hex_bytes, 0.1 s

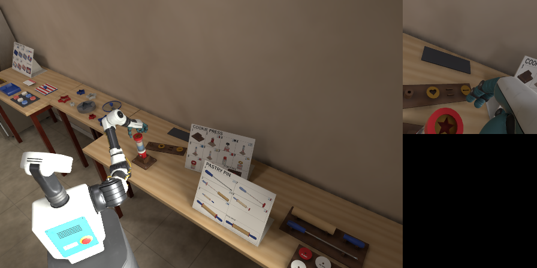R -463 1113 1365, -4 100 7, 83 -1 56, 77, tips 15 1 124, 24 93 126, 6 93 125, -10 41 65, -22 39 59. Base. Camera 1380, -4 64 77, 100 6 0

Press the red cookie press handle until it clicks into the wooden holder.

75E81384E7F78E67E0326800800800800800800800800800800800800800800800800800800
